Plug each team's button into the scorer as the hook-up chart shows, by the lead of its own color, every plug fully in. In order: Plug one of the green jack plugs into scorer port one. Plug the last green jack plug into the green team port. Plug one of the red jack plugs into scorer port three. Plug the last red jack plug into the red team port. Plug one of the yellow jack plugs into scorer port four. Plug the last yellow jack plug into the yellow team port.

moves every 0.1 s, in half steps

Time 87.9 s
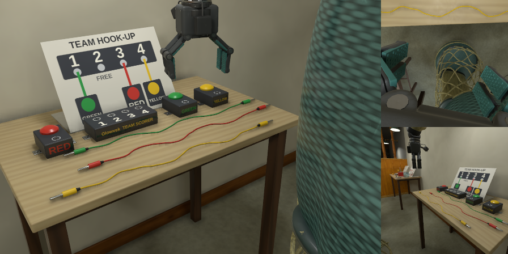C526 R506559444500600500595500531112e595481522

hold
B500500505
B500500518
R499500499 B500500535
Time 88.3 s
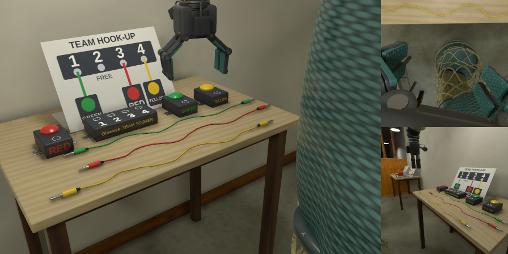C526 R504559441500600500594501534112e592481522

B500500550
R497500497 B500500561
B500500565
B500500563
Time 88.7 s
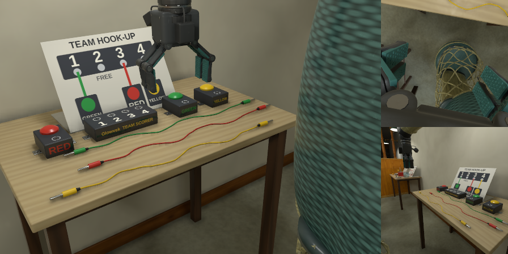C526 R494559423500600500586500550112e569481519

B500500556
B500500544
B500500528
hold
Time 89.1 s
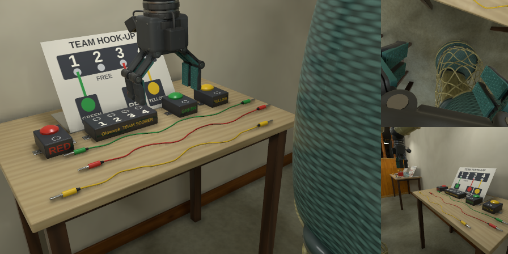C526 R490559411500600500580500560112e550481514

R502500504
hold
R500500500
hold
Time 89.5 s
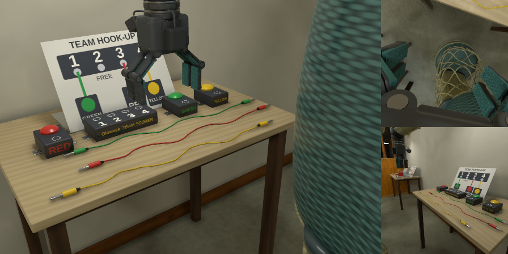C526 R490559412500600500580500560112e550481514

hold
hold
hold
R497500499500502500500
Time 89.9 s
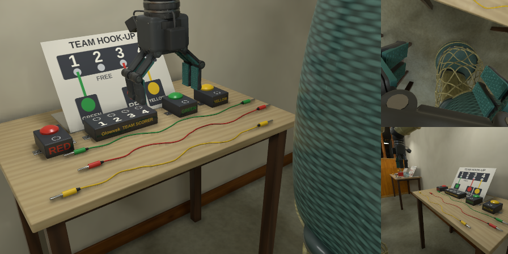C526 R490559412500600500580500560112e550481514

R492502502499504503500
R484504504498508505500
R479508507499512507500
R471510509498516510500
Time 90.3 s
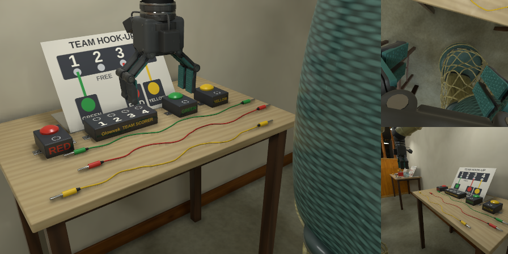C526 R486560413496600499584504554112e550481514

R463510510498520513500
R456510514497524515500e502504504
R449510515496528518500e502504504
R442512519494530519500
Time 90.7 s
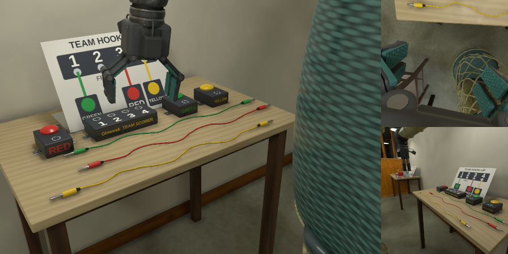C526 R476563416484599498592515537112e551481515

R440512522493532522500
R434512525491534523500
R432510529489536526500
R426510532487536527500
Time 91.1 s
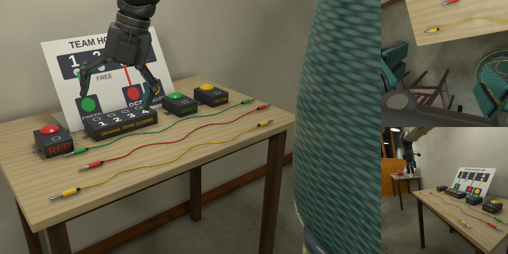C526 R461565421467594497594533510112e551482515

R425508534485536528500e505500506
R426506536483536527500e507496505
R425504539481536528500e508498507
R427502542479534529500e508502507
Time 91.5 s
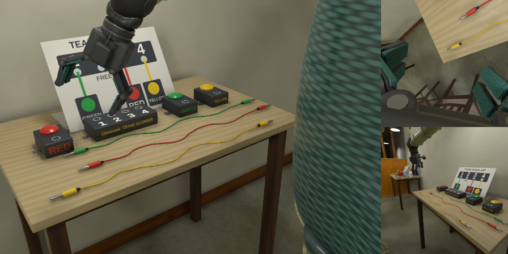C526 R447567428451587497587548484112e552482516

R428502544476532528500e509502509
R433500544475528529500e509502509
R438500541474526527500e507502510
R443500541473524525500e506504508
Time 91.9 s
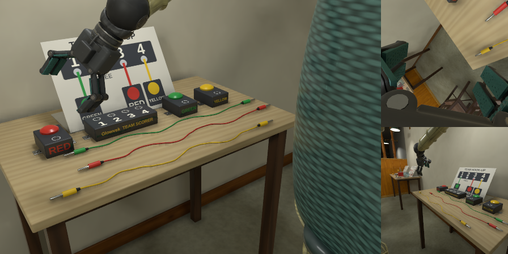C526 R431567439432573494567558454112e553483518

R447500541471520522500e507506510
R453502540470516520500e509504509
R460502541469514518500e509502509
R468506537470512516500e507504510
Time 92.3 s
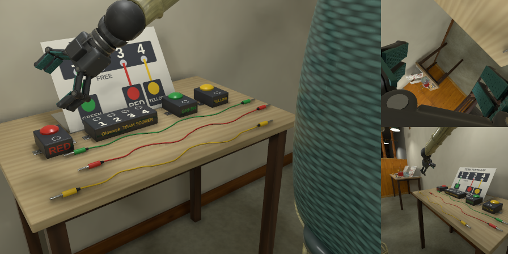C526 R421568447422562487553553434112e554483519

R474508536470510511500e507506510
R480512535472506508500e507506510
R486514534473504505500e507506510
R492516531474502502500e507506510
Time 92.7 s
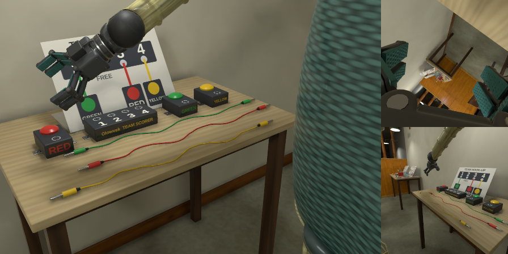C526 R417570455419554479547540422112e556483521

R497522529477502499500e506506508
R501524529478500496500e505504506
R504526529478500493500e505502506
R509526529482500491500e505502506
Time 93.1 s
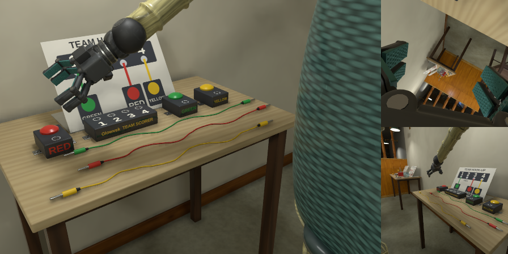C526 R418576461421553470548525416112e557484522

R509528527483500489500e505502504
R512526528485500488500e504502503
R513526525487500489500
R515524524489502488500
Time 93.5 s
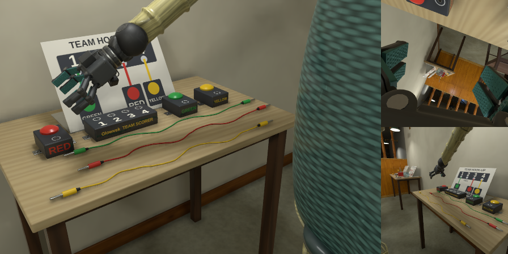C526 R420581466425556465550513414112e558485523

R514524522492502489500
R512520519493500490500e504500503
R513520516494500489500e503504505
R511516517495502491500e503498501
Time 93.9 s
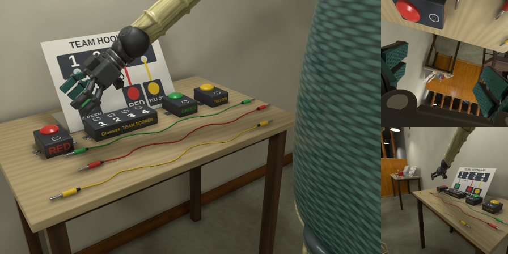C526 R423586471430560462550503413112e559485524

R508512511496502493500e502498499
R507508505497500495500
R505506504
hold
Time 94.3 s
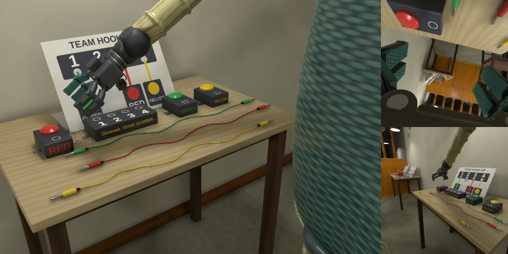C526 R424588472431561461549500413112e559486524

hold
R499498498
hold
hold
hold
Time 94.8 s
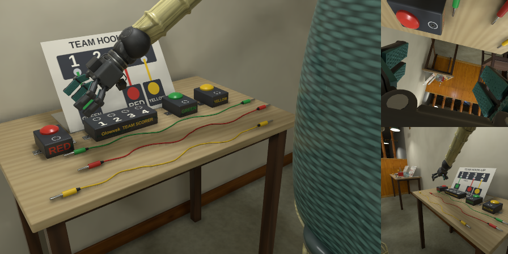C526 R424588472431561461549500413112e559485524

R500508500497500504460
R502518499495500507460
R505532502491500514460
R506540503489500522464
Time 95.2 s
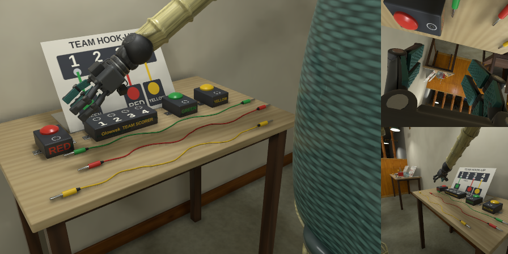C526 R424591472428556459549500413069e562496531

R506548503487500523500
R505546506487500523500
R504536503490500519500
R504526503491500514500
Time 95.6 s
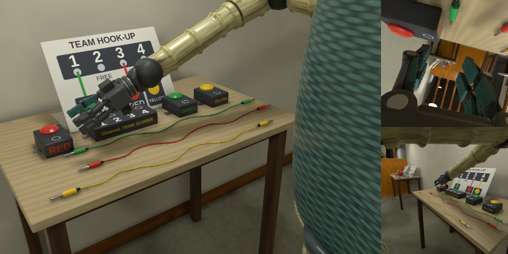C526 R426601473421542455550500413056e571528544

R503512501496500509500
hold
hold
hold
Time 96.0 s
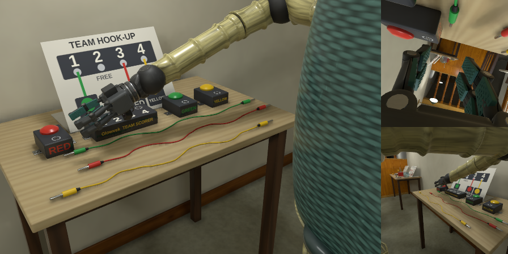C526 R426603473419538454550500413056e574536546

R498510501500506500469
R497520504500512500500
R496534505500520500500
R495542507500524500500
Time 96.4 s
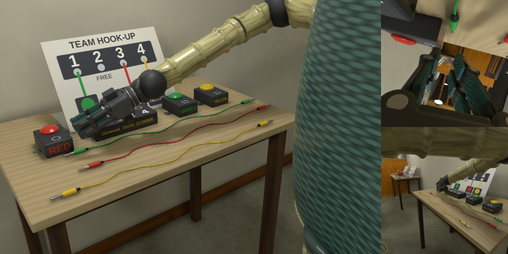C526 R425607474416538461542500409025e574540546

R496542505500518500500
R496538502500510500500
R497534499
R499530498
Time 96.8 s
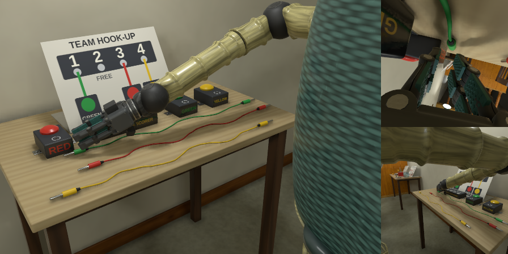C526 R425615475413538469534500406025e573549545

R502522499
R500514500
R500506500
hold
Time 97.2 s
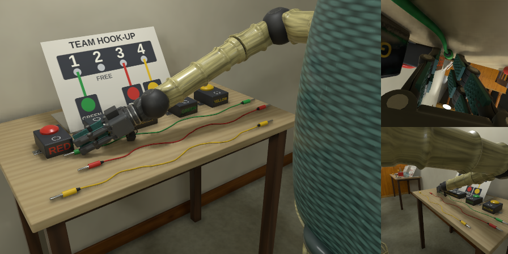C526 R425619475413538469534500406025e574553545

R500500500500500500475
R500500500
hold
hold
